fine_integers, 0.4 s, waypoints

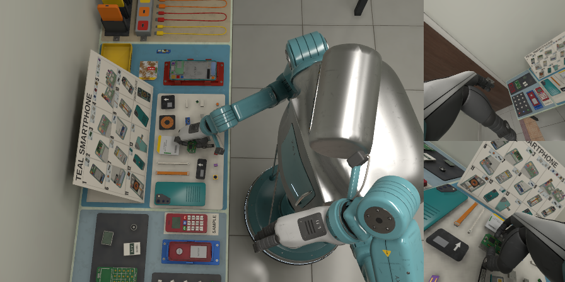R 391 -213 849, 4 11 -99, 92 -39 0, 14, tips 17 27 107, 17 66 108, 6 45 64. L 256 198 1483, 0 0 -100, -100 0 0, 96, tips 15 12 123, 21 -106 124, 4 -106 125. Base. Camera 387 268 2296, -4 -32 -95, -97 24 -4
39087,-21269,84924,-25574,-16975,-1500,1399,1686,2664,10673,1725,6649,10796,648,4476,6418,25598,19842,148325,22196,-22195,10,9600,1521,1198,12310,2117,-10568,12423,409,-10622,12529,0,0,0

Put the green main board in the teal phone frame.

38020,-35551,88182,-25089,-17485,-1632,0,1706,3032,10543,1761,6247,10657,648,4478,6406,25570,19838,148319,22196,-22195,12,9600,1521,1198,12310,2117,-10568,12423,409,-10622,12529,0,1,0
